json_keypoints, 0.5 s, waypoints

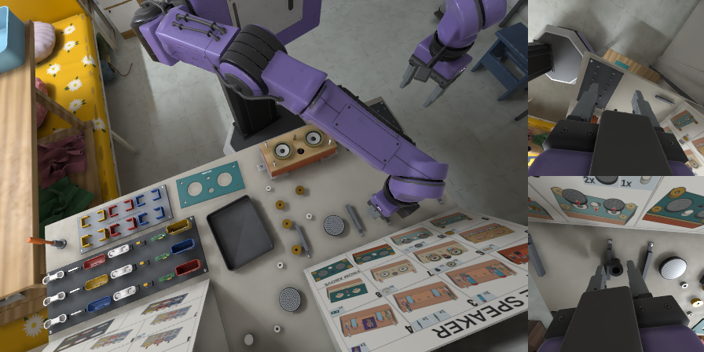R 629 -24 41, 0 0 -100, 4 -100 0, 40. L 466 198 141, 0 0 -100, 100 5 0, 63. Base. Camera 643 -291 685, -36 11 -93, 54 83 -11
{"right": {"points": [628.9, -24.5, 160.7, 627.9, 5.8, 40.9, 630.1, -53.8, 40.6]}, "left": {"points": [466.0, 197.9, 261.3, 507.2, 199.7, 141.2, 424.3, 195.9, 141.4]}, "base": [0.0, 0.0, 0.000]}

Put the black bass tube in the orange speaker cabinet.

{"right": {"points": [628.9, -24.0, 158.3, 628.5, -13.5, 38.4, 629.5, -33.5, 38.3]}, "left": {"points": [465.8, 198.0, 261.3, 507.0, 199.8, 141.2, 424.2, 196.0, 141.4]}}
